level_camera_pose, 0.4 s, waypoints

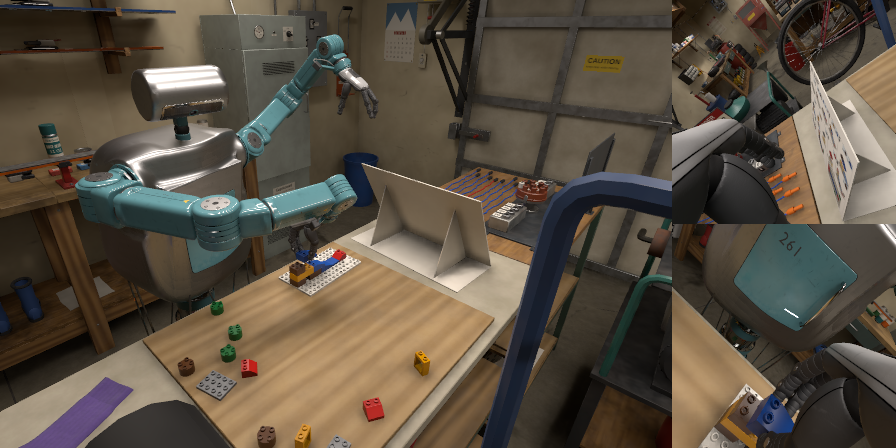R -80 540 900, 0 100 0, -75 0 66, 25, tips 16 26 124, 24 66 125, 5 66 125. L 67 250 1311, 0 100 0, -88 0 47, 96, tips 15 12 123, 21 -106 124, 4 -106 125. Base. Camera 657, 0 45 89, 100 -1 0
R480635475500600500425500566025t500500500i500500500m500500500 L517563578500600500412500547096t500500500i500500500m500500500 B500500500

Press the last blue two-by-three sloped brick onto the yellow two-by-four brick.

R480638482500600500424500565010t504536485i498483494m500481492
